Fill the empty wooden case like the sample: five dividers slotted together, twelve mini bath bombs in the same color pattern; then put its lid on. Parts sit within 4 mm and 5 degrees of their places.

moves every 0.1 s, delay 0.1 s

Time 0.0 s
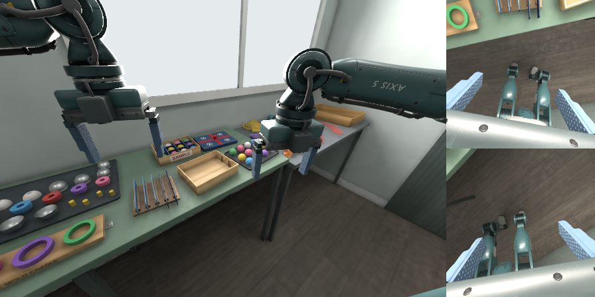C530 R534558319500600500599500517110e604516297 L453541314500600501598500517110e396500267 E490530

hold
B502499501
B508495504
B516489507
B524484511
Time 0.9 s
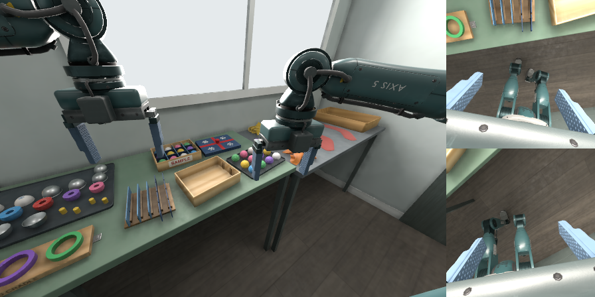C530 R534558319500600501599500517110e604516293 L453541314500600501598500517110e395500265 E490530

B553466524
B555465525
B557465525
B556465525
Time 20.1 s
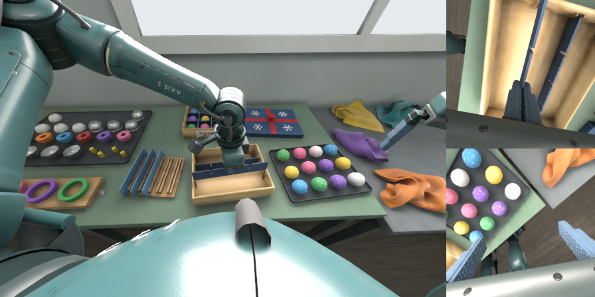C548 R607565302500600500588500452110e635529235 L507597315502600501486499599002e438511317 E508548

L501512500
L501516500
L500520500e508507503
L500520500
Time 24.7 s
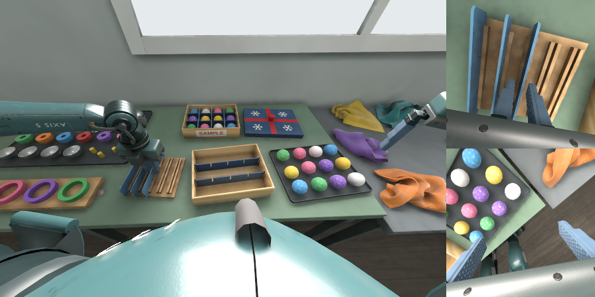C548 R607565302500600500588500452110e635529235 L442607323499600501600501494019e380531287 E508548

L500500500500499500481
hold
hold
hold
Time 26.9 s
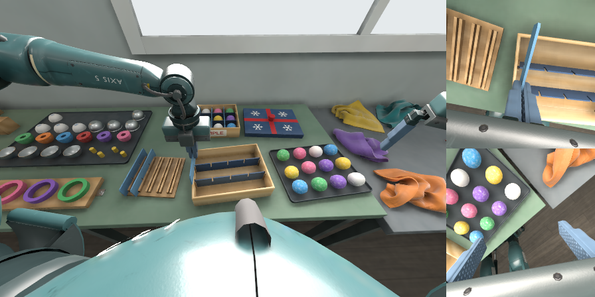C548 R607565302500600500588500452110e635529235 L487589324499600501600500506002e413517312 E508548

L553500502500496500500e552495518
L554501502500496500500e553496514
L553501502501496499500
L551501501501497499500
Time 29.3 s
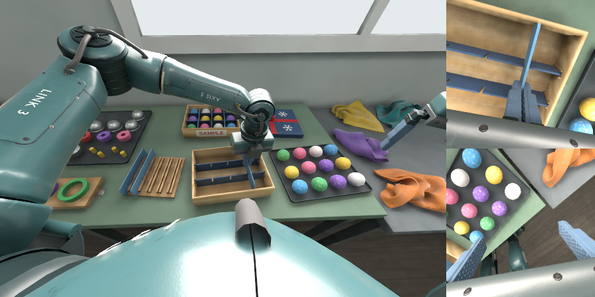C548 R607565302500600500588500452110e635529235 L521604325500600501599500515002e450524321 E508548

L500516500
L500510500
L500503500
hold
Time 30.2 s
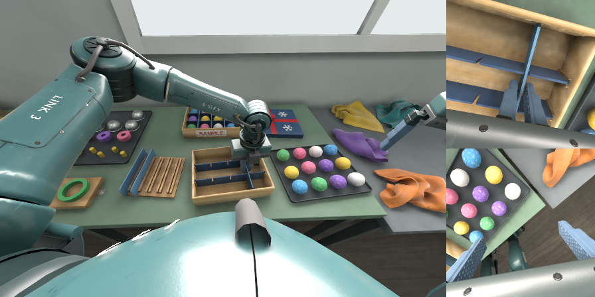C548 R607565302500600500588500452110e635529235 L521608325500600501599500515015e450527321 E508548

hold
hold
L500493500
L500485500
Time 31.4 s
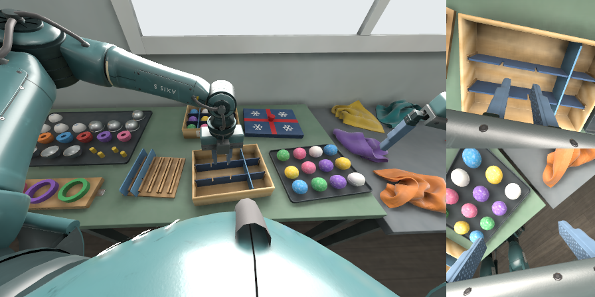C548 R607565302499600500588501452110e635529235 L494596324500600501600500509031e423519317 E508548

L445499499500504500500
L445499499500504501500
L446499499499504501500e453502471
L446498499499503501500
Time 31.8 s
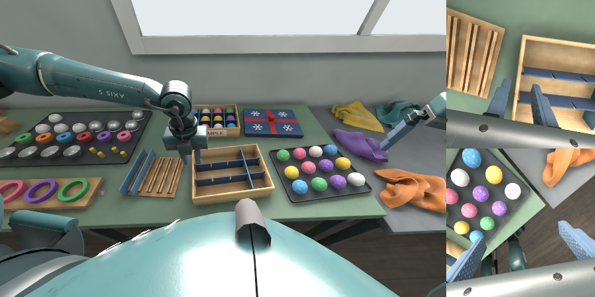C548 R607565302499600500588500452110e635529235 L471596324500600501600500503031e401520306 E508548

L446498499500503501500
L446499499500504501500
L447499499500504500500
L448499499500503500500
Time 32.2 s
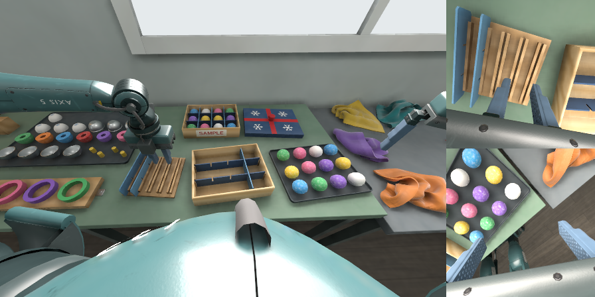C548 R607565302500600500588500452110e635529235 L447595323500600501600500498031e382525289 E508548

L458499499500502501500
L469500499500502501500e486506475
L484500500e494502488
hold
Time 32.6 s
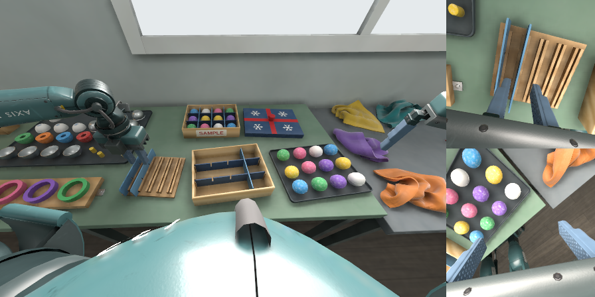C548 R607565302500600500588500452110e635529235 L434595323500600501600500495031e375529277 E508548

hold
hold
L500512500500500500488
L499525500
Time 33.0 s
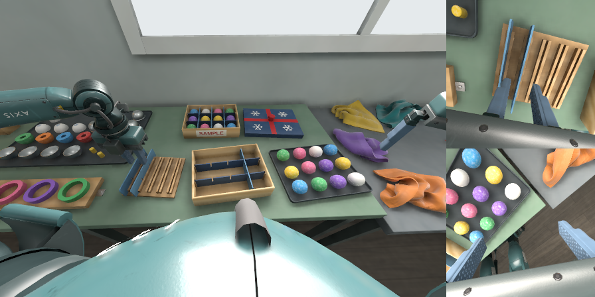C548 R607565302500600500588500452110e635529235 L433597323500600501600501495030e375530278 E508548

L499529500
L499525500
L500514500e500507502
L500505500
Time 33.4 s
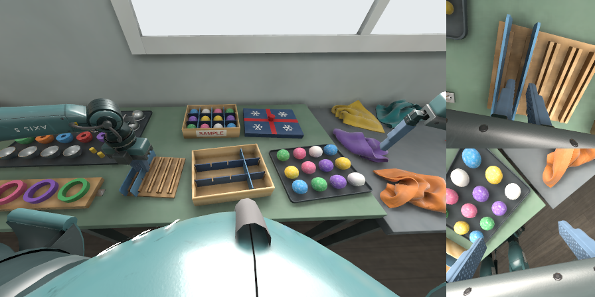C548 R607565302500600500588500452110e635529235 L433607323499600501600501495019e375533279 E508548

hold
L500500500500500500481
hold
hold
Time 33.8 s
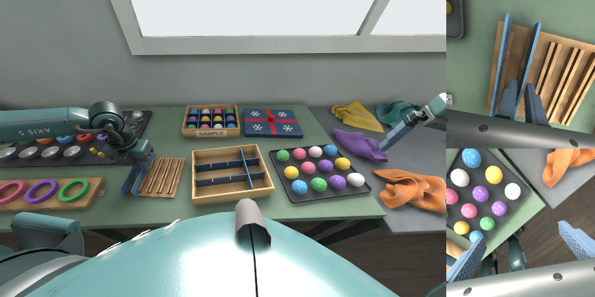C548 R607565302500600500588500452110e635529235 L433608323499600501600501495004e375534279 E508548

hold
hold
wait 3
L500494500
L500486500
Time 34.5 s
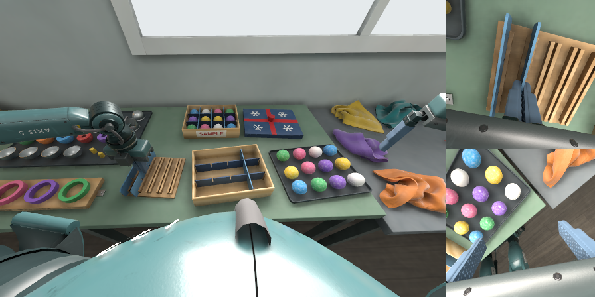C548 R607565302500600500588500452110e635529235 L433607323499600501600501495002e375533279 E508548

L500475500
L502467500
L511464500500499500500
L523467500500498500500
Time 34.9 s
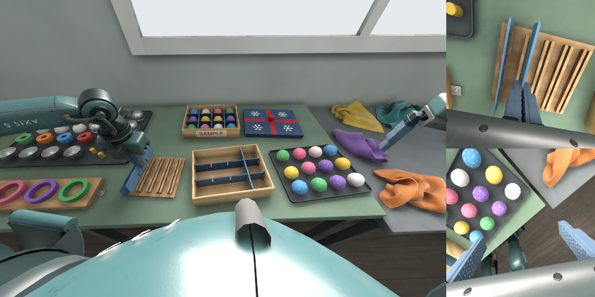C548 R607565302500600500588500452110e635529235 L434596323500600501600500495002e375531278 E508548

L539480500499497500500e521479531
L551493500499496500500
L556501500500495500500
L557502499500495500500
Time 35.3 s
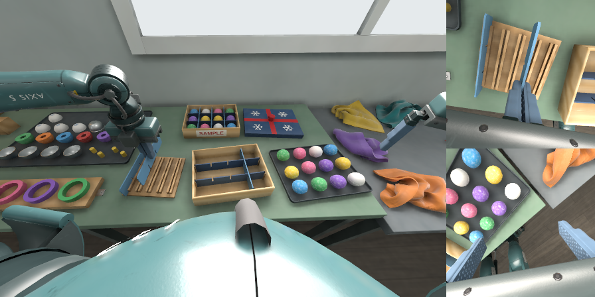C548 R607565302500600500588500452110e635529235 L455588323499600501600501501002e387522294 E508548

L557501500500496499500e547486540
L557501500500496499500
L557501500500495499500
L557502500500495499500
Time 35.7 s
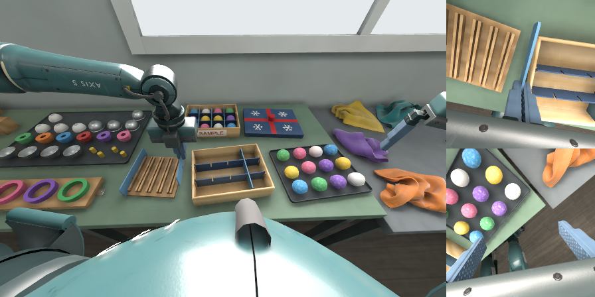C548 R607565302500600500588500452110e635529235 L476589323499600501600501507002e407518310 E508548

L557501500500496499500e553496523
L554501500501496499500e552495517
L545500500501497499500
L532500500500498500500
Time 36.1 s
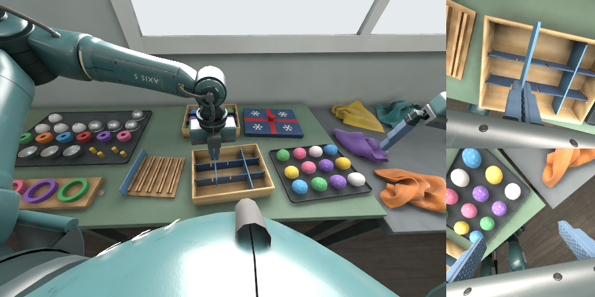C548 R607565302500600500588500452110e635529235 L501589322500600501599500513002e429516317 E508548

L517500500
L505501500500499499500
hold
L499500500
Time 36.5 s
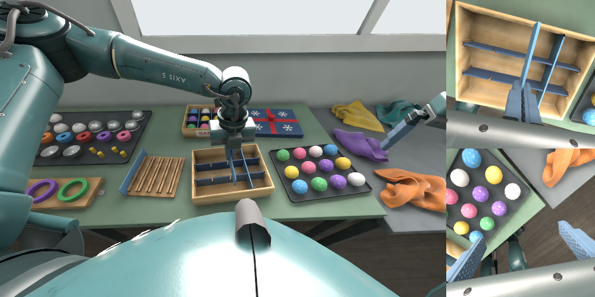C548 R607565302500600500588500452110e635529235 L506589322500600501599500515002e433517318 E508548

L500501500
L500506499497500500500
L500513498493500499500
L500514499
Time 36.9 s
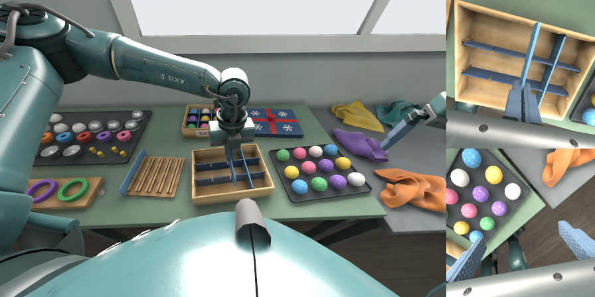C548 R607565302500600500588500452110e635529235 L506591322500600498599500515002e433519319 E508548

L500511500
L500507502
L499504503
L499505503504500501500
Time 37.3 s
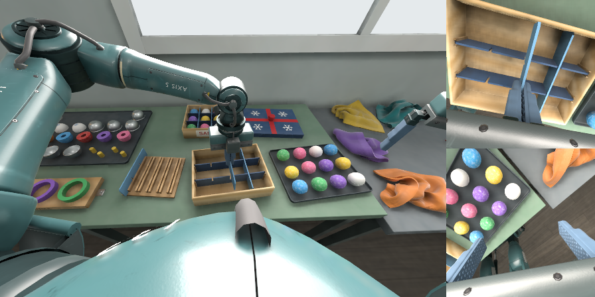C548 R607565302500600500588500452110e635529235 L506595322501600494599500515002e433521320 E508548

L499507501507500501500
L500509499505501501500
L500511499
L500517500500500500500
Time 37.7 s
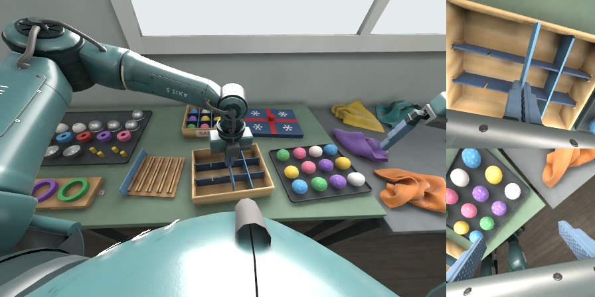C548 R607565302500600500588500452110e635529235 L506599322500600501599500514002e434522320 E508548

L500520500
L500520500
L500517500
L500509500
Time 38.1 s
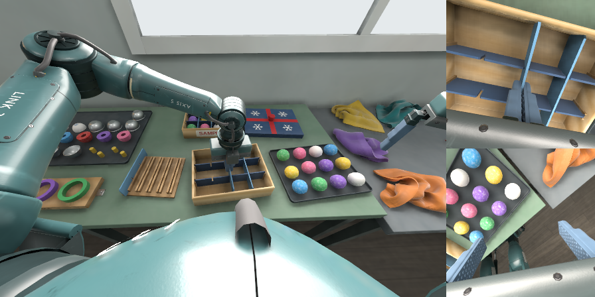C548 R607565302500600500588500452110e635529235 L506607323500600501599500514002e436526321 E508548

hold
hold
L500502500500500500513
hold
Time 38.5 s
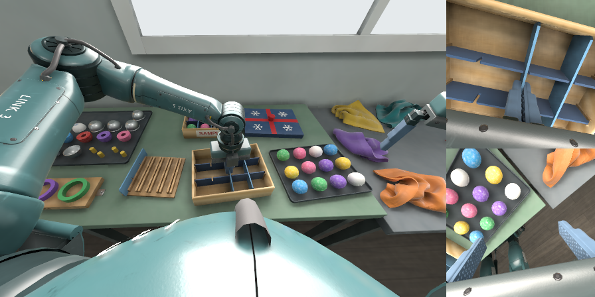C548 R607565302500600500588500452110e635529235 L506608323500600501599500514003e436526321 E508548

hold
hold
hold
L500499500
hold
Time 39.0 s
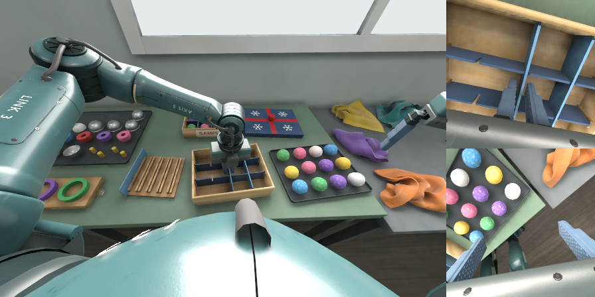C548 R607565302500600500588500452110e635529235 L506608323500600501599500514015e436527321 E508548

hold
hold
L500493500e501493499
L500485500
L500475500
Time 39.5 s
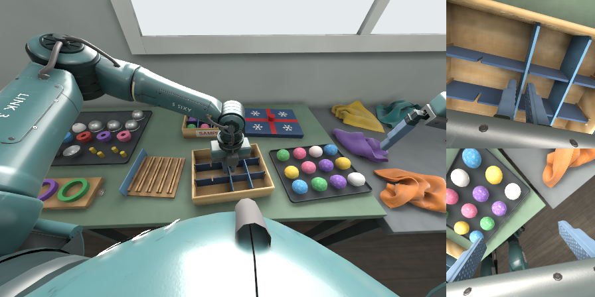C548 R607565302500600500588500452110e635529235 L506605323500600501599500514015e435524320 E508548

L496470500500500500516
L476479500500501501500
L455492500500503500500
L443498501499504500500e446498483
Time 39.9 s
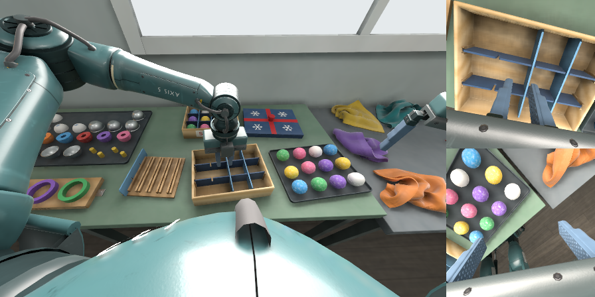C548 R607565302499600500588501452110e634529235 L496597323500600501599500512031e424520317 E508548

L442499501500504500500e445498478
L442499500500504501500
L442499500500505501500
L442499501500504501500
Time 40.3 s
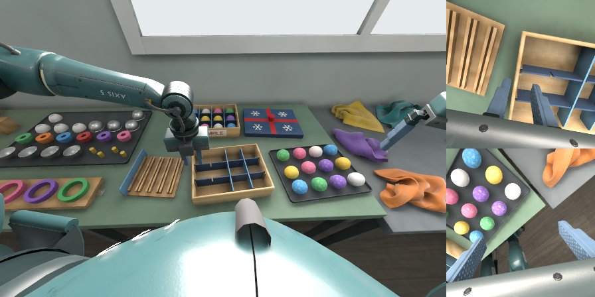C548 R607565302499600500588501452110e635529235 L468596323500600501600500505031e401521306 E508548

L442498501500504500500
L442498501500504500500e458509457
L442499501500504501500
L443499501500504501500
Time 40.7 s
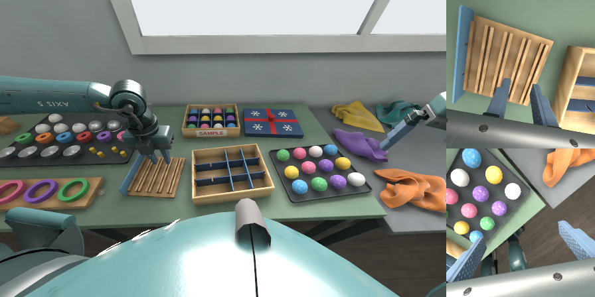C548 R607565302499600500588500452110e635529235 L446595323500600502600500500031e381526288 E508548

L444499501499504501500
L454499501500503501500
L465499501500502501500
L482499501
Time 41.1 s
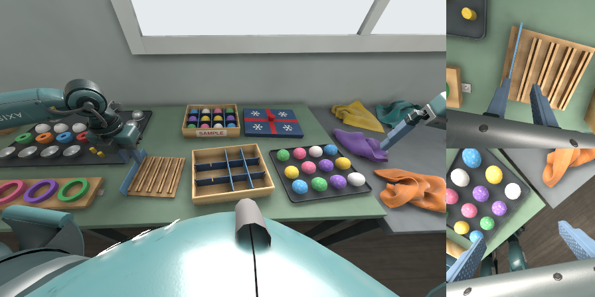C548 R607565302500600500588500452110e635529235 L425595323500600501600500495031e372533272 E508548

L494499501
hold
L500500501500500500500
hold
hold
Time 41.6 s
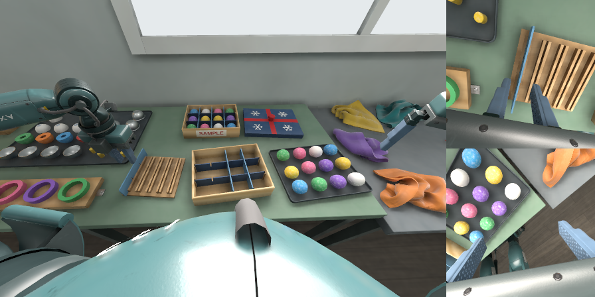C548 R607565302500600500588500452110e635529235 L425595324499600501600501495031e372533271 E508548

L500513500500500500488
L500525500
L500529499
L500525499
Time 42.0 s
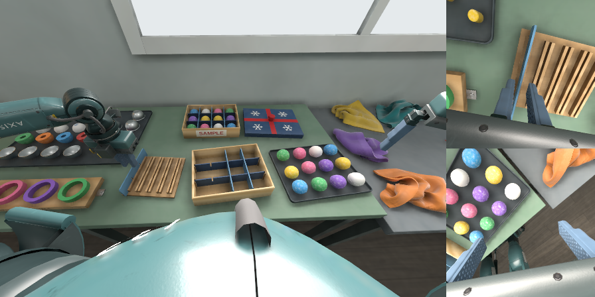C548 R607565302500600500588500452110e635529235 L425603324499600501600501495019e372534272 E508548

L500515500
L500505500
hold
L500500500500500500481
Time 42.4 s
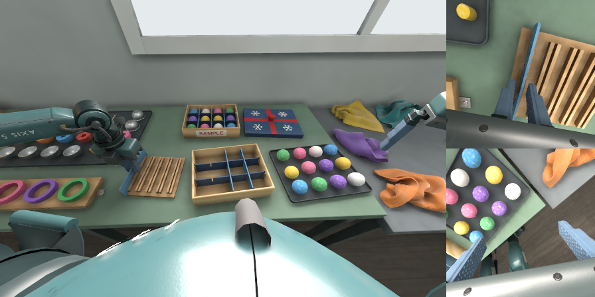C548 R607565302500600500588500452110e635529235 L425607324499600501600501495018e372535273 E508548

hold
hold
hold
hold
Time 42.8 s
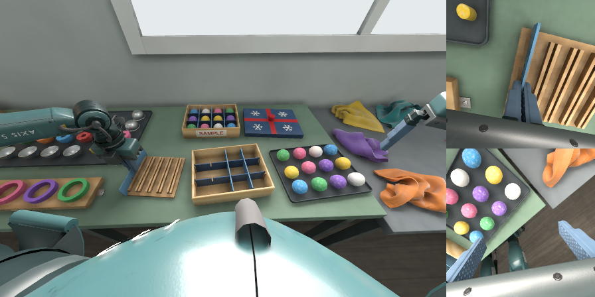C548 R607565302500600500588500452110e635529235 L425607324499600501600501495002e372535273 E508548

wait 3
L500494500
L500486500
L500475500
L501467500
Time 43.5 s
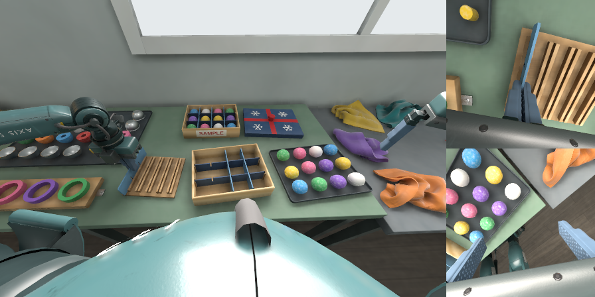C548 R607565302500600500588500452110e635529235 L425603324499600501600501495002e372535271 E508548

L509464499
L521467499500498500500
L536480499500497500500
L547494498499496500500e519479536
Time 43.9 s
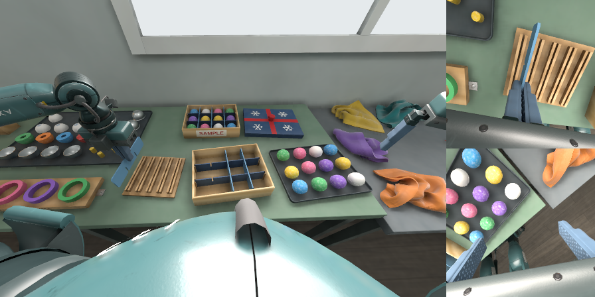C548 R607565302500600500588500452110e635529235 L431589323499600502600501497002e374530277 E508548

L552501497499496500500e527478542
L552501497500495500500e529480540
L552501497500495499500e533484539
L552501497500495499500e538486538
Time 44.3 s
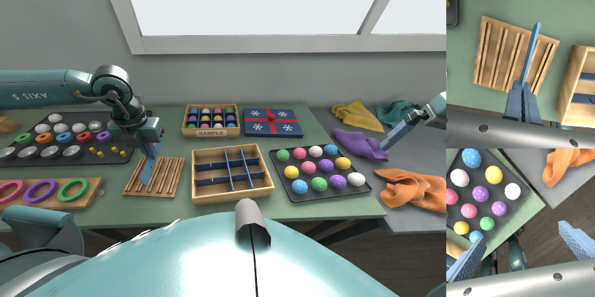C548 R607565302500600500588500452110e635529235 L453588322499600501600501503002e387522294 E508548

L553501498500496499500e541488536
L552501498500496499500e545491533
L552501498500495499500e547493530
L549501498501495499500e545493524
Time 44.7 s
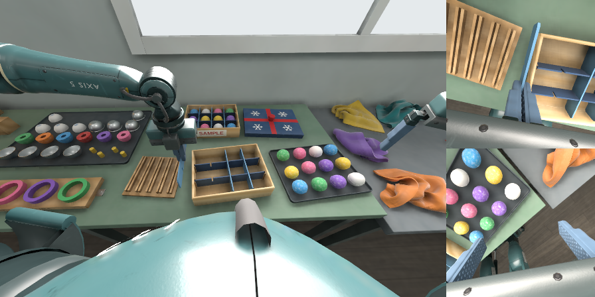C548 R607565302500600500588500452110e635529235 L475589321499600501600501510002e406517309 E508548

L540501498500497499500
L528500498500498500500
L515500499
hold
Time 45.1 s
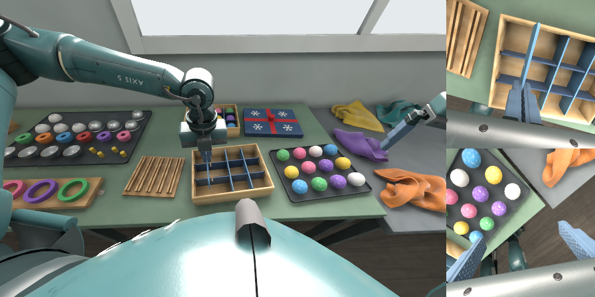C548 R607565302500600500588500452110e635529235 L491589320499600501599500514002e419516314 E508548

L500500501500500499500
hold
L500501500
L500507499496500500500
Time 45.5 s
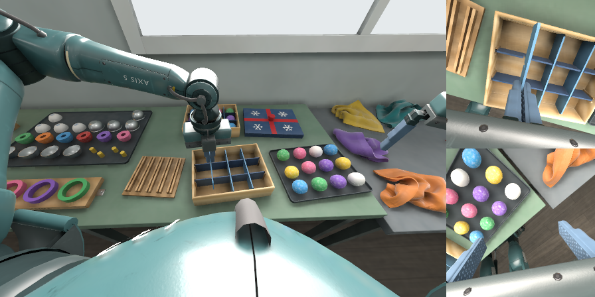C548 R607565302500600500588500452110e635529235 L491589320500600501599500515002e419516314 E508548

L500513499493500499500
L500514500495500499500
L500511500
L500507502
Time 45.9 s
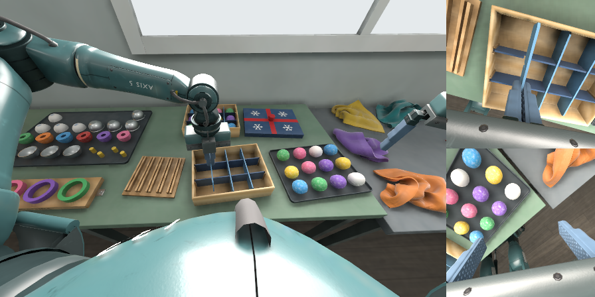C548 R607565302500600500588500452110e635529235 L491594320501600494599500515002e419520315 E508548

L499504504
L499505503504500501500
L500507500507500501500
L500508499
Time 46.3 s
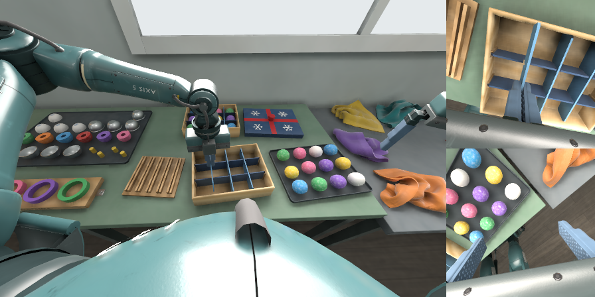C548 R607565302500600500588500452110e635529235 L491597321500600498599500514002e420520316 E508548

L500511499
L500517499500500500500
L500520500
L500519500
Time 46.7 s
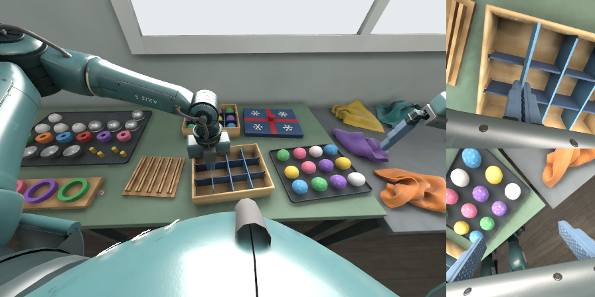C548 R607565302500600500588500452110e635529235 L491602321500600501599500514002e421523317 E508548

L500516500e503504502
L500510500e502501501
hold
hold
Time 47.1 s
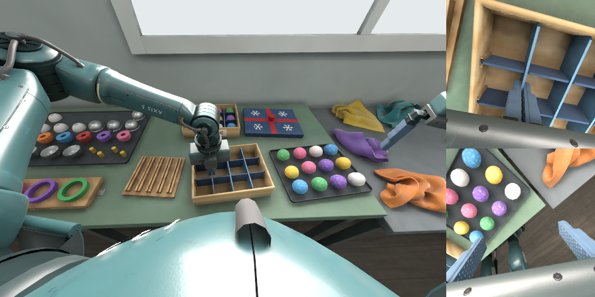C548 R607565302500600500588500452110e635529235 L491607321500600501599500514002e422525318 E508548

hold
hold
hold
hold
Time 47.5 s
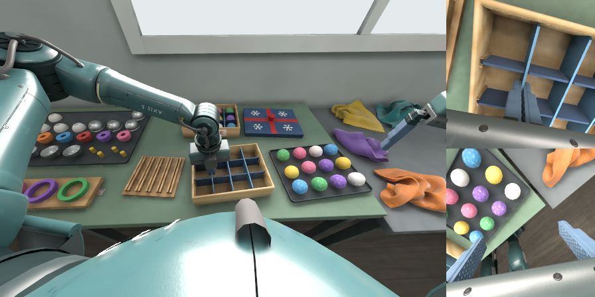C548 R607565302500600500588500452110e635529235 L491607321500600501599500514002e422525318 E508548

hold
L500501500500500500513
hold
hold
hold
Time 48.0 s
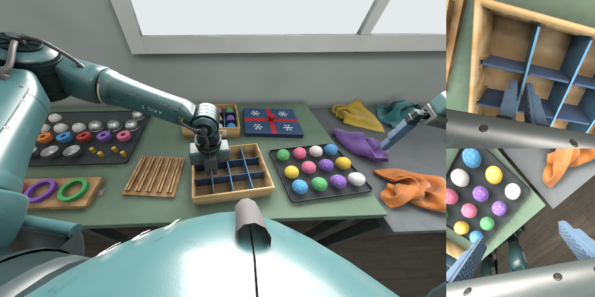C548 R607565302500600500588500452110e635529235 L491608321500600501599500514015e422525318 E508548

hold
hold
hold
hold
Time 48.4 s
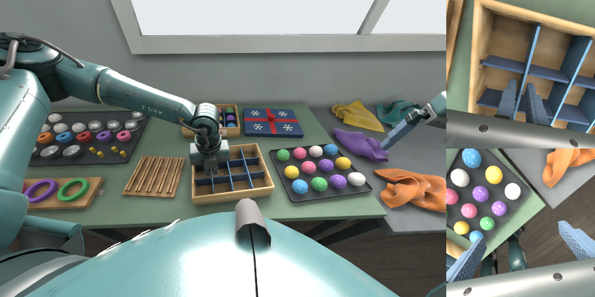C548 R607565302500600500588500452110e635529235 L491608321500600501599500514015e422525318 E508548

L500493500
L500485500
L500476500
L499467500
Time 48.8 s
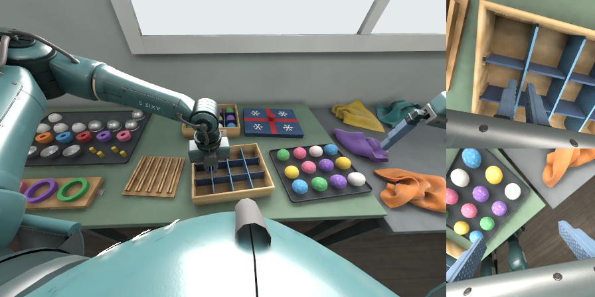C548 R607565302500600500588500452110e635529235 L491602321500600501599499514015e420522317 E508548

L495458501
L488454502
L470459504500499500500e468483480
L452468506e454490472
